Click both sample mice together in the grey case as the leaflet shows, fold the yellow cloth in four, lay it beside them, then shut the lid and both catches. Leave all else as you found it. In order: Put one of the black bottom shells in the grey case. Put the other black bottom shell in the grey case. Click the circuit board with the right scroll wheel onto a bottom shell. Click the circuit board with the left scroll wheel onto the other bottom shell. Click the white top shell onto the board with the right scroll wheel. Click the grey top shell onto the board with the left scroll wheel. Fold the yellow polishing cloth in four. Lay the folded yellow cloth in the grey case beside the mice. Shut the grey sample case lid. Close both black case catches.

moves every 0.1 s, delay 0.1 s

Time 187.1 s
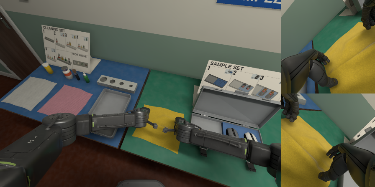C552 R551675326500600500526500597053t513506604i518572606m504572605r490572602l477574592e607602270 L509675339500600500474500403052t512493605i518428606m503428605r489427602l477426592e436604291 E500552

hold
R499500499 L499500499
R499501499 L499501499
R499502499 L499502499
R500504499 L500504499
R500506499 L500506499
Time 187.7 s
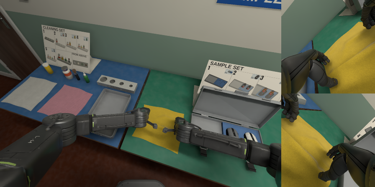C552 R551675326500600500526500597053t513506604i517572605m504572605r490572602l477574592e606602270 L509675339500600500474500403052t512493605i518428606m503428605r489427602l477426592e436604291 E500552

R500508499 L500508499
R499508499 L499508499
R499508499 L499508499
R499507499 L500507499
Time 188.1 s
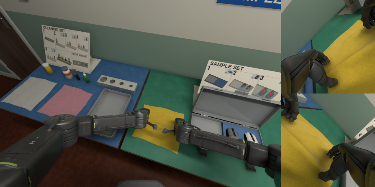C552 R551678326500600500526500597053t513506604i517572605m504572605r490572602l477574592e605603269 L509678339500600500474500403052t512493605i518428606m503428605r489427602l477426592e437605290 E500552

R500506499 L500506499
R500505499 L500505499
R499504499 L499504499
hold
